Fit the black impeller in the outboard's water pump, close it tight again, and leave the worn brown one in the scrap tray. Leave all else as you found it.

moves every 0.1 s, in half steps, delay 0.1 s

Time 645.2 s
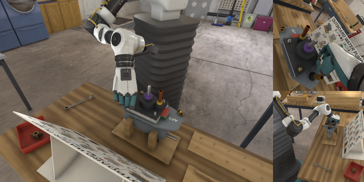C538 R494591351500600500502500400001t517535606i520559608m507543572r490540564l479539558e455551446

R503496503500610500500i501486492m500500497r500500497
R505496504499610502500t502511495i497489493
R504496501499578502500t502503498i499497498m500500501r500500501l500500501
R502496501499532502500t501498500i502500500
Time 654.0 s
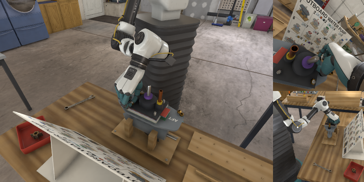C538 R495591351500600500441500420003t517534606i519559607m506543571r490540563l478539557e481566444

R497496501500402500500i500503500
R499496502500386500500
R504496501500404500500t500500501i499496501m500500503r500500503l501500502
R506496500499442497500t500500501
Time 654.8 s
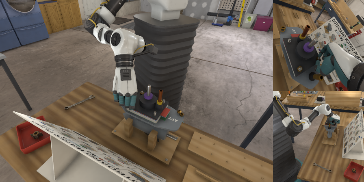C538 R494591351500600500506500400002t518534606i518559607m506544573r490540565l479540559e453549446

R503496503500598500500t502513493i503487492m500500497r500500497l501500497
R505496504500614500500t502514494i502486493m500500497r500500497
R508496503499596502500t501507497i499492496m500500499r500500499l500500499
R508496501499556502500t501499500i497500500m500500502r500500501l499500501
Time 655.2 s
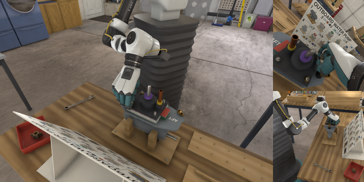C538 R495591352501600500446500416000t516536605i521558608m506543570r490540562l479540556e478565444

R502496501499500502500t501496500i498503499m500500502r500500502
R498496499499444502500t501496501i499503499
R497496501499404502500
R500496500500388500500t501499499
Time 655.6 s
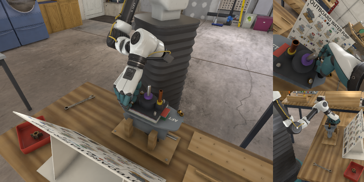C538 R495591351499600500467500406006t517532606i519561607m506543571r490540564l478540557e469561446

R504496501501406498500t501505500i500496501m500500503r500500502l501499502
R504496499501442498500i500496501
R506496500t500503501i499501501
Rt500500499i500497498
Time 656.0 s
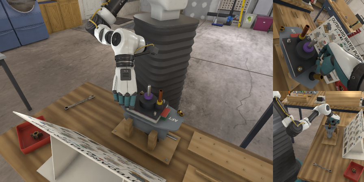C538 R494591351500600500510500401003t518534607i518560608m506543574r490540566l479539559e452548446

R506498502498524499500t501506496i502491495m500500497r500501498l500501498
R501498503498564499500t502512493i503486492r500500497l501500497
R501498503500598500500m500500497l501500497
R503496503500614500500t502513493i502487492m500500497r500500497l501500497
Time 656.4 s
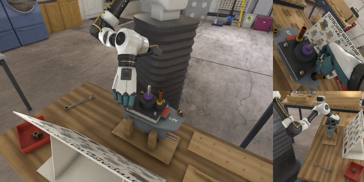C538 R494591351500600500478500403001t517535605i520558607m506543571r491540563l479539557e464558447

R508496503499596502500t501507497i500494497m500500499r500501499l500501500
R508496501499558502500t501500500i499501500m500500501r500500501l500500501
R504496499499500502500t501497501i500503500m500500502
R501498498500442500500t501496501i500503500l500500501
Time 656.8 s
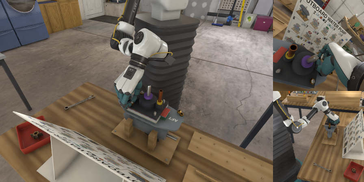C538 R495591351500600500441500419003t517534605i519560608m506543571r491540563l479539557e480566444

R498498499499404502500t500497500
R498496499500388500500i500501500
R502496501500406500500t500500501i500496500m500500503r499500503l500500503
R504496501501444498500t500500501
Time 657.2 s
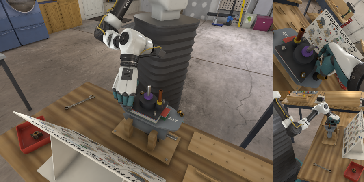C538 R494591351499600500500500400006t517531606i519561608m506543572r490540564l479539558e456551446

R506496500501478498500i499498500
R506496502500496500500t501504498i500497498m500501500r500501500l500500499
R504498501500524500500t501509496i501493496m500500497r500500497l500500497
R501498503500564500500t502514493i503488493l501500497
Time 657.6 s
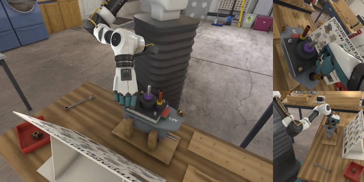C538 R495591351500600500506500400002t518534605i518559608m507544573r490540565l478539558e454549446

R501498504500596500500t501511495m500500497r500500497l501501497
R503496503499612502500t501512494i502488492m500500497r500500497
R503496503499596502500t500506497i499493496m500500499r500500499l500500499
R504496501499558502500t500499500i497499500m500500502r500500502l500499501
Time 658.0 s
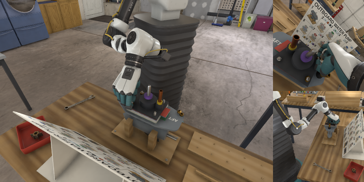C538 R495591352500600500446500416000t517536605i523558607m507543570r490540562l479540555e478565444

R500496500499500502500t501497500i497502500m500500502r500500502
R498496499499442502500t501496502i499503500
R498496499500402500500
R500496500500388500500t501499501
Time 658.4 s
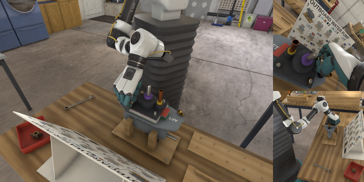C538 R494591351499600500467500406006t518532607i519561608m507543572r490540563l479539557e469561446

R504496501501408498500t500500499
R506496502499446497500i500501500l500500501
Ri499502500m500500501r500500501
hold
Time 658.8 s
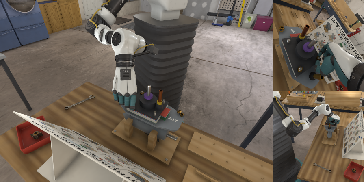C538 R494591351500600500508500400006t518532606i519563608m506543572r490540564l478539557e453548446

hold
Rm500500501r500500501l500500501
Rt500499501
Rt500504501i500495500m500500502r500500502l501500502
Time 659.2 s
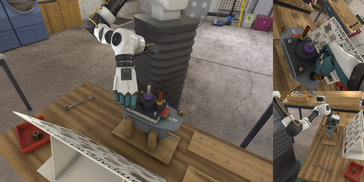C538 R495591351500600500508500400007t518531606i518563608m506543573r490540565l478539558e452548446

R502498501499496502500
Rt500504500i500495500
R502498501500500500500t500500499i500498499
R502498501502524501500t501506496i502492496m500500497r500500498l500500498
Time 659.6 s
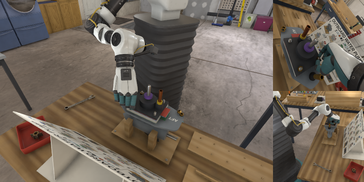C538 R495591351500600499510499400003t518534607i518560608m507543574r490540567l479539560e452548446

R501498503502562501500t502512493i503487492r500500497
R503498503500596500500t501514493i502487492m500500497r500500497l501500497
R505496504500614500500t502515492i502486492m500500497r500500497
R506494502499596502500t501507497i502493497m500500499r500500499l500500499
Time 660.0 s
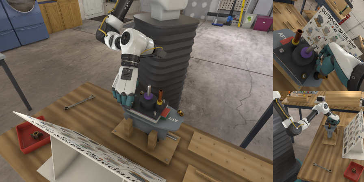C538 R494591351501600500459500409000t517536605i518558607m507543570r490540563l479539557e472562446

R506494502499556502500t501499500i501501500m500500502r500500502l499500501
R502496501499500502500t501497500i500503500m500500502r500500502
R498496499499442502500t501496502i500503500
R498496499499402502500i500502500
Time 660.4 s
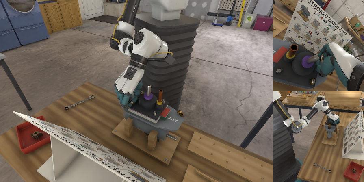C538 R495591351500600500450500413004t518533606i519561607m507543572r490540564l478539558e476564445

R500496500500386500500t500498501
R502496501500406500500t500501499i500495500m500500503r500501502l501500502
R504496501501444498500
Ri499500500
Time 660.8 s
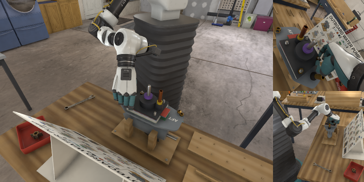C538 R494591351499600500507500400004t518532606i519560608m507543574r490540566l479539559e453549446

Rt500504498i500497497m500500499r500500499l500500499
R505498504500522500500t501510496i501492495m500500497r500500497l500500497
R501498503500562500500t502514493i503487492
R501498503500598500500t501512494i502488493m500500497r500500497l501501497
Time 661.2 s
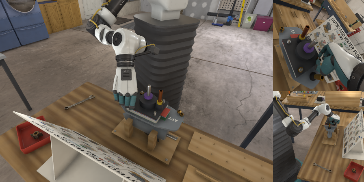C538 R494591351500600500495500400002t518535605i519560607m507543572r490540564l479539557e457553446

R503498503499614502500t502513493i502487492m500500497r500500497
R503496503499596502500t500507497i500493496m500500499r500500499l500500499
R504496501499556502500t500499500i501501500m500500502r500500502l500499501
R500496500499500502500t500496501i499503500r500500502
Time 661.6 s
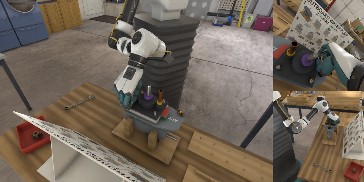C538 R495591352500600500440500420001t517535605i520559607m507543571r490540562l479539556e481566444

R498496499499442502500t501496502i500503500l500500501
R498496499500402500500t500498501
R500496500500386500500t500499499
R504496501501404498500t500505500i499496501m500500502r500500503l500500503
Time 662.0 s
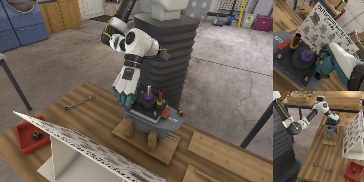C538 R494591351499600500484500401006t518532606i520562607m507543572r490540564l479539557e462556446

R506496502499442497500i499496500
Ri499495500
R506498502500496500500t500501499i500497498
R504498501500524500500t501506495i502491495m500500498r500500497l501500498
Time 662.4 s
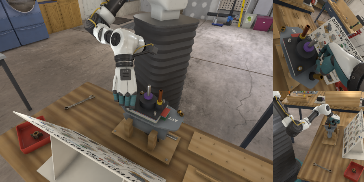C538 R494591351500600500510500400002t517534607i518560609m507543574r490540566l478539560e452548446

R504498501500562500500t502512492i503486491m500500497
R503498503500598500500t502513492m500500497r500500497l501500497
R505496504500614500500t502514493i502486492m500500497r500500497
R508496503499598502500t501507497i500493497m500500499r500500499
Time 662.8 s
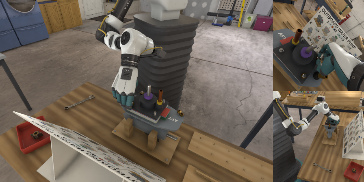C538 R494591352501600500460500409000t517535605i519558607m507543570r491540563l479539556e471562446

R506496500499558502500t501500500i501500500m500500502r500500501l500500501
R504496499499498502500t501497501i501502500m500500502r500500502
R501496498500442500500t501496500i500503499
R499498497500404500500i500502499l500500501
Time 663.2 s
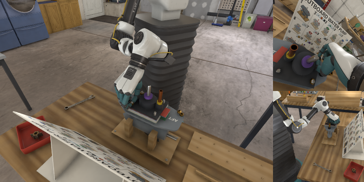C538 R495591351500600500451500413004t517533606i519561608m507543572r491540564l479539557e476564445

R498496499500388500500
R502496501500406500500t500500501i499496501m499500503r499500502l500500502
R504494501500442500500t500499501
Ri499498500m500500502
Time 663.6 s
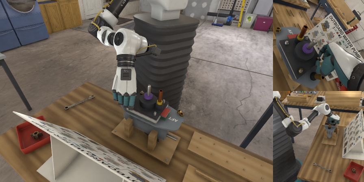C538 R494591351500600500508500400005t517531606i518560609m506543574r490540566l479539559e453549446

R506498502t501506498i501496497m500500499r500500499l500500499
R503498503500524500500t501512495i502491494m500500497r500500497l500500497
R501498503500562500500t502515493i503487492m500500497l501500497
R501498504498598499500m500500497r500500497
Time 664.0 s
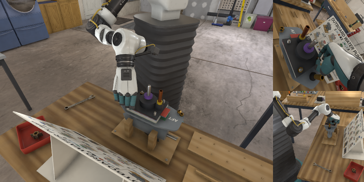C538 R495591351500600500501500400001t518535605i519559608m506543572r490540564l479539557e453549446

R503498503500614500500t501513493i501486491m500500497r500500497l501501498
R506498502500596500500t500507497i497492496m500500499r500500499l500500499
R506498502501558503500t499500500i498499500m500500502r500500501l500500501
R502498501499500502500t500497500i499502500r500500502
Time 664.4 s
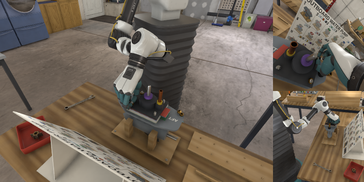C538 R495591351500600500440500420001t518535606i520559608m506543570r490540562l479540556e481566444

R498498499499444502500t501496501i500503499l500500501
R498498499500404500500
R500496500500386500500i500501500
R502494501500406500500
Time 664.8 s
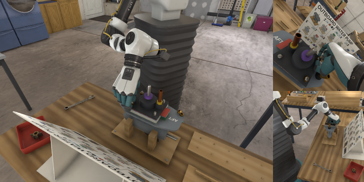C538 R494591351499600500485500401006t519532606i520562607m506543572r490540563l478540557e462556446

R504494501500448500500t499500499
R506496500501482498500i500501500r500500501l500500501
Rt500501499
Ri499501500m500500501
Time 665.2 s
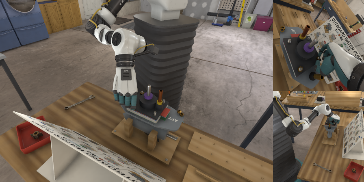C538 R495591351500600500508500400006t518532605i520563608m506543572r490540564l478539557e453549446

Rt500504501i498496500m500500503r500500502l501500502
R499498502500498500500
R499498502500496500500t499503501i499495500
Rt500501499i500498499
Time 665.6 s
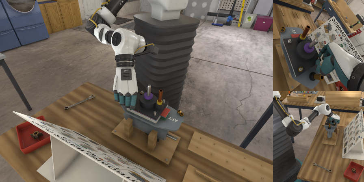C538 R495591351500600500509500400002t518535607i518561608m506543574r490540566l479539559e452548446

R502498501500508500500t501506496i502492495m500500498r500501498l500500498
R502498501500544500500t502512493i503487492m500500497r500500497
R501498503500582500500t501513493i503486492m500500497r500500497l501500497
R503498503499606502500t501514492i502486492m500500497r500500497
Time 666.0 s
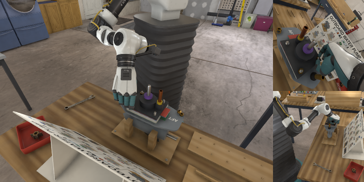C538 R494591351500600500485500401002t518535606i522560608m506543572r490540563l479539557e461556446

R505498504499608502500t501511494i499488493
R506498502499578502500t502503498i496495497m500500501r500500501l500500501
R502498501499530502500t502498500i497502500
R500498500500468500500t502495502i499504500
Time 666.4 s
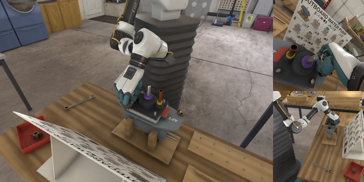C538 R495591351500600500439500421001t517535605i521559607m506543571r490540563l479539557e481566444

R498498499500420500500t502496502
R498496499500392500500t501498501
R502496501500392500500t499505500i498496500m500500503r500500503l500500502
R506496502500422500500t499501500
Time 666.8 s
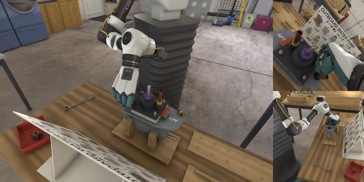C538 R494591351499600500492500400005t518532607i519562608m506543572r490540564l479539558e459554446

R506496502501460498500i499495500
Rt500501499i500498499
R506498502500506500500t501508496i502493496m500500498r500500498l500500498
R503498503498542499500t502514493i503488492m500500497r500500497
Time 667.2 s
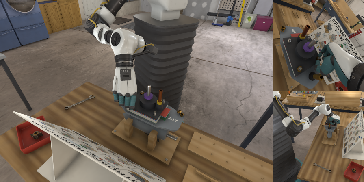C538 R494591351500600500508500400002t517534606i518560608m506543574r490540566l479539559e453548446

R503496503498582499500t502513493i503487492m500500497r500500497l501500497
R503496503500608500500t502514493i502486492m500500497r500500497
R506496502500610500500t501511495i498488493
R504496501499578502500t501503499i498496498m500500501r500500501l500500501
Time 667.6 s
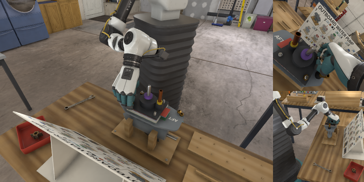C538 R495591351501600500452501413000t518536606i518558608m506543570r490540562l479540556e476564445

R501496503499530502500t500498500i502502500
R498496499499466502500t501496500i502504500l499500501
R499496497500420500500
R498496499500392500500
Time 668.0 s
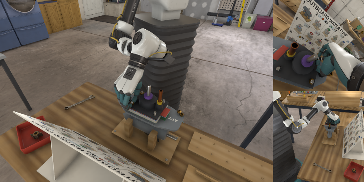C538 R495591351500600500451500413005t518533606i520561608m506543571r490540563l478539557e479565444

R504496501500392500500t500500501i498496500m500501503r500500503l501500503
R506496502500422500500t500500501
R506496502501460498500i499495500m500500502
Rt500502499i500499499
